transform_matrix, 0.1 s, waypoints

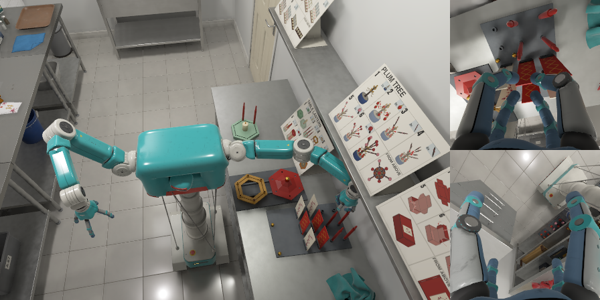R 293 -385 1284, 0 0 -100, 0 100 0, 126, tips 0 -73 123, 72 0 123, 0 72 123, -72 0 123. L 350 742 1160, 0 -1 -100, 87 50 -1, 25, tips 0 19 123, 20 0 123, 0 -19 123, -20 0 123. Base. Camera 859 86 2451, -58 9 -81, 15 99 0
right matrix: -1.000 0.000 -0.002 0.293 0.000 1.000 0.000 -0.385 0.002 0.000 -1.000 1.284; gripper: 0.126; thumb: 0.000 -0.073 0.123; index: 0.072 0.000 0.123; middle: 0.000 0.072 0.123; ring: -0.072 0.000 0.123
left matrix: -0.497 0.868 -0.002 0.350 0.868 0.497 -0.009 0.742 -0.007 -0.006 -1.000 1.160; gripper: 0.025; thumb: 0.000 0.019 0.123; index: 0.020 0.000 0.123; middle: 0.000 -0.019 0.123; ring: -0.020 0.000 0.123
base: 0.000 0.000 0.000

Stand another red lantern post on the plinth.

right matrix: -1.000 -0.001 -0.001 0.293 -0.001 1.000 0.000 -0.385 0.001 0.000 -1.000 1.284
left matrix: -0.497 0.868 -0.002 0.340 0.868 0.497 -0.009 0.743 -0.007 -0.006 -1.000 1.110; gripper: 0.026; index: 0.019 0.000 0.123; middle: 0.000 -0.019 0.122; ring: -0.019 0.000 0.123
base: -0.001 0.000 0.000
